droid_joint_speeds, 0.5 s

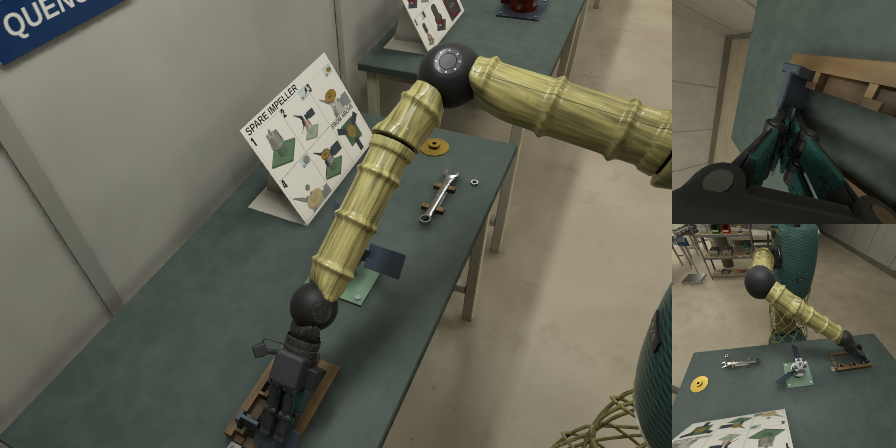R joints 101 14 53 94 138 10 46, 747 223 47, 10 73 -67, -8 -67 -74, 3. Torso joints 689. Camera 427 544 949, 31 -65 -69, -93 -35 -8

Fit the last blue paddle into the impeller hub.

[0.28, 0.00, -0.06, 0.10, -0.08, 0.11, -0.17, 1.00, 0.000]
